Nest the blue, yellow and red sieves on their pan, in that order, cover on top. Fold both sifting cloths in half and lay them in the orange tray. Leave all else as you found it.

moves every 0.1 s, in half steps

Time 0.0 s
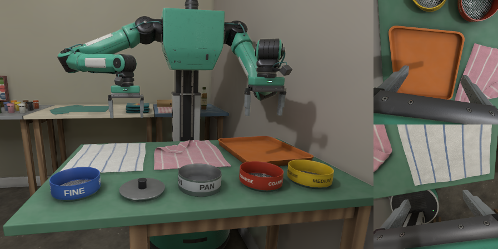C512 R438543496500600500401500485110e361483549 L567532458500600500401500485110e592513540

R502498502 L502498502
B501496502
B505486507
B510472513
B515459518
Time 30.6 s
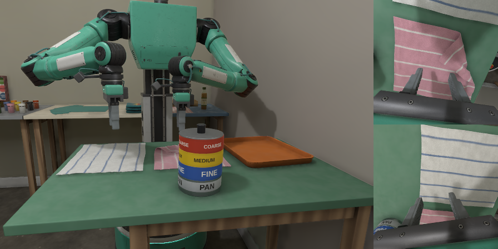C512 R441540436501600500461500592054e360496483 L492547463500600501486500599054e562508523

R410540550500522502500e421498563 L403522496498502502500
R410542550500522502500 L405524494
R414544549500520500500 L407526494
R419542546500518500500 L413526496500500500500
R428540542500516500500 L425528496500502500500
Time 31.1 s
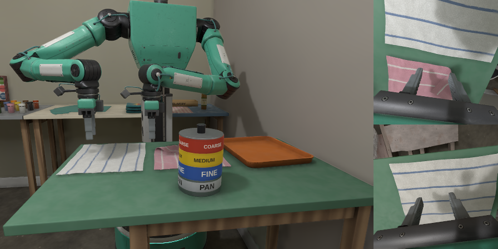C512 R417552449500600500479500598054e339492500 L466554461500600500487500599054e540509517

R441538535500514500500 L441528498
R458532526502510500500 L459526499
R474526517500506500500 L477520501
R488516510 L490514500
R497506505
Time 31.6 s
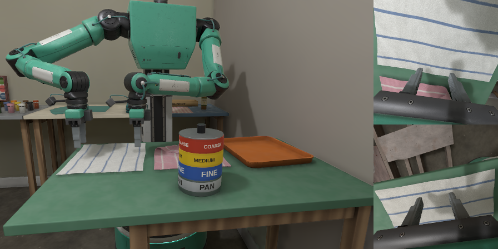C512 R406560454501600500487500599054e332488508 L456560460500600500487500599054e531510516

L502500502
hold
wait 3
R504498501 L503498503
hold
hold
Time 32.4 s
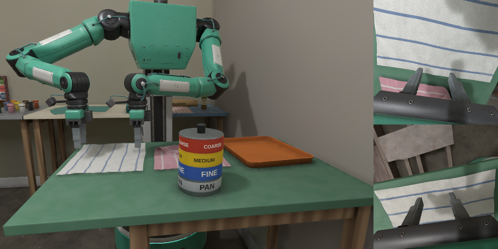C512 R406561454501600500487500599054e332488507 L456561460500600500487500599054e531510516

R502498502
hold
L502500502
R503510495500498502500 L502512502500496500500
R506524489500494502500 L502526502500492500500
R506532491500494500500 L502534502
R503534497 L502532502
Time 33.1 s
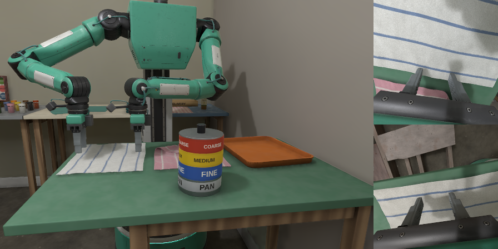C512 R407565452500600500484500599054e334491507 L456566460500600500484500599054e530511518

R500530502500498500500 L502528502
R501528504 L500526502
R502516502 L502516502
hold
hold
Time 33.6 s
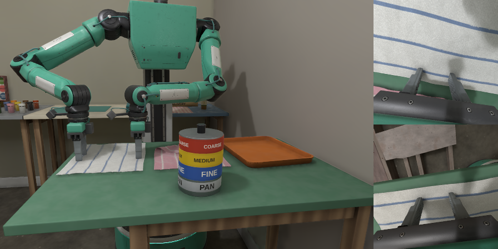C512 R407571452500600500483500599054e336493507 L456571460500600500484500599054e529512519

L502500502
R502498502
R502502502
R502504502
R502504502
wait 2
R502506502500500500490 L502504502500500500490
